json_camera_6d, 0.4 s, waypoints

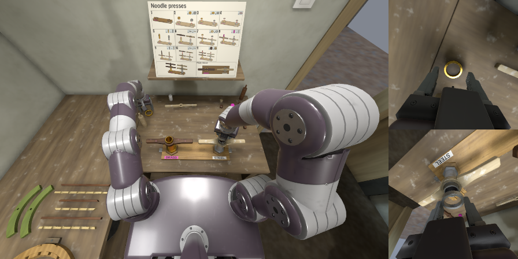R 151 24 670, 12 28 95, -93 -31 21, 51. L -330 -143 926, -4 40 92, 97 -20 13, 68. Base. Head 0 57. Camera 753, 0 -54 -84
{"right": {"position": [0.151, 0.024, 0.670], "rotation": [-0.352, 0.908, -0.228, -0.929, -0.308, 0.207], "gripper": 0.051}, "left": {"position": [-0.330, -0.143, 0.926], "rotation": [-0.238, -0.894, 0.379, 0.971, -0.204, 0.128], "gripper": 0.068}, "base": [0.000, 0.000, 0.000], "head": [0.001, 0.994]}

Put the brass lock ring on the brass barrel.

{"right": {"position": [0.150, 0.027, 0.671], "rotation": [-0.352, 0.908, -0.228, -0.929, -0.308, 0.207], "gripper": 0.041}, "left": {"position": [-0.330, -0.140, 0.932], "rotation": [-0.237, -0.896, 0.375, 0.971, -0.203, 0.128], "gripper": 0.068}, "base": [0.000, 0.000, 0.000], "head": [-0.001, 0.993]}
